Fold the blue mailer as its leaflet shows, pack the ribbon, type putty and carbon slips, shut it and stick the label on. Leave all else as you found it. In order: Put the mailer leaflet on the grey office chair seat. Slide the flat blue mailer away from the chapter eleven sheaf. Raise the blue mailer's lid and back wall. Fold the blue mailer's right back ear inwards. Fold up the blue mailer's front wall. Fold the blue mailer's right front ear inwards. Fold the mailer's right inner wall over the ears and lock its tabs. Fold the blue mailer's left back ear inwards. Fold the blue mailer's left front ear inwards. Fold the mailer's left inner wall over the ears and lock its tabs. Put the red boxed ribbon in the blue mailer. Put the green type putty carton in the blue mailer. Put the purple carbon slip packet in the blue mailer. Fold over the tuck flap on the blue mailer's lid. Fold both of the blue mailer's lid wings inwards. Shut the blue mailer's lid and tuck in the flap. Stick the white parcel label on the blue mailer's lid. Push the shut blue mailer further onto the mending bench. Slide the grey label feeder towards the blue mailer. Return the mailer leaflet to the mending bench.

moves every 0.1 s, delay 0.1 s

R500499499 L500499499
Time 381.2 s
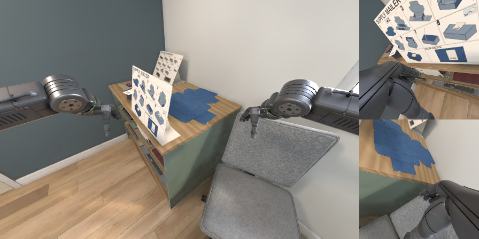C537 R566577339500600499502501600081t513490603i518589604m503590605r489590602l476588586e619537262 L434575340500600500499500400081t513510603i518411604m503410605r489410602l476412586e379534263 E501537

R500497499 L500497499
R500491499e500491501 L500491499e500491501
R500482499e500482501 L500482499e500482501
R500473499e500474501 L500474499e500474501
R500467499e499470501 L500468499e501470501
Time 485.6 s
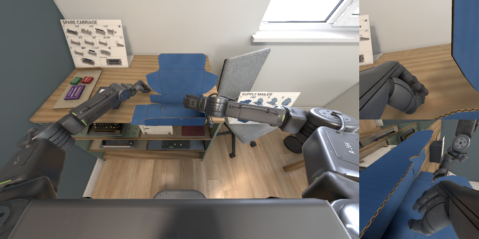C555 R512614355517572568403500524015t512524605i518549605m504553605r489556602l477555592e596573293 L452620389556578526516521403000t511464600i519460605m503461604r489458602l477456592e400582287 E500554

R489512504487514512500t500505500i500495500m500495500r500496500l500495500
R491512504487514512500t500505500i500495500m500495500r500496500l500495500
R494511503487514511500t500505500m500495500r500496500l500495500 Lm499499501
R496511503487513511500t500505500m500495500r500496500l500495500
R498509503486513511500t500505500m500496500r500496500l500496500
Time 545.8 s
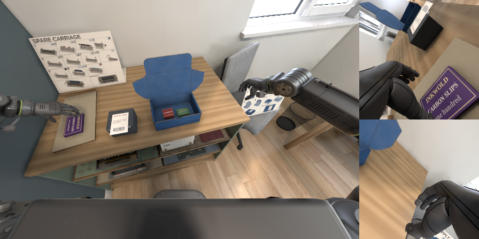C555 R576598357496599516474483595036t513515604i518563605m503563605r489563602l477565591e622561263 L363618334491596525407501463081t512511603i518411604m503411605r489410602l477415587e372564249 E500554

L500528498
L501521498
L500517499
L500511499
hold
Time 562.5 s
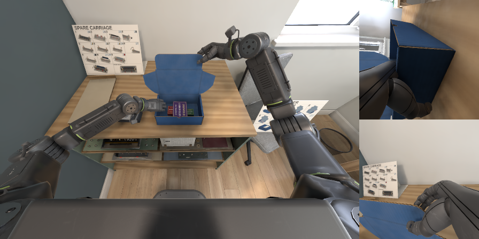C555 R519565375419559500500500600025t513520605i518558605m503559605r489558602l477559591e586581296 L469627358500579561400501499032t513483604i517438605m504438605r489438603l477437592e396588279 E500554

Rt500504500i500495500m500496500r500495500l500495500
Rt500504500i500494500m500496500r500495500l500495500
Rt500504500i500494500m500496500r500495500l500495500
R499500499501500500500t500505500i500494500m500496500r500495500l500495500
R499500495508500500500t500505500i500494500m500496500r500495500l500495500
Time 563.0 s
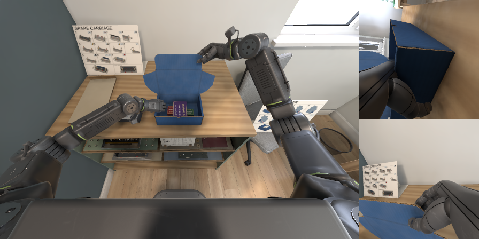C555 R519565375419559500500500600012t513526605i518549606m503553605r489550602l477551592e586581297 L469627358500580560400500499032t513483604i517438605m504438605r489438603l477437592e396588280 E500554

R499500491515500500500t500505500i500494500m500496500r500495500l500495500
R500501488521500500500t500505500i500494500m500495501r500495500l500495500
R500501487523500500500t499505500m500495500r500495500
R500502487523499501500i499498499m500495500
R499503487523498502500i499495498m500499499r500497500l500497500
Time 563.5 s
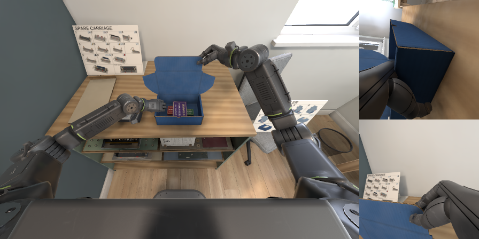C555 R519566372419556517500472596001t513531605i518544606m503546605r489543602l477544592e590589289 L469627358500580560400500499032t513483604i517438605m504438605r489438603l477437592e396588280 E500554

R499505488523498503500t501518492i498488495m500497498r500495500l500495500
R499506489523498504500t504533482i498481491m501493496
R499508490523497505500t506541473i498476487m501490495
R499509491523496505500t505539474i498475486m500493496r502494497
R499510492523495505500t504537476i497473485m500493496
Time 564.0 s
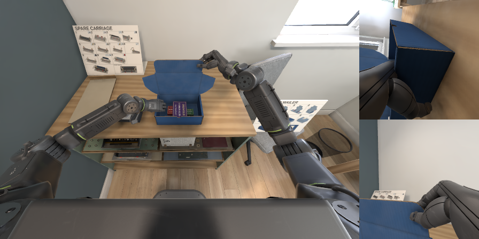C555 R519567367415543531499441581000t515535604i518545606m504542603r489538602l476540592e593597280 L469627358500580560400500499032t513483604i517438605m504438605r489438603l477437592e396588280 E500554

R499512494522495505500t503536476i497472484e505507486
R499514497521496506500i496471484e482525487
R499516500521496506500
R499519501521496505500t502535476i496472485
R499521502522495504500
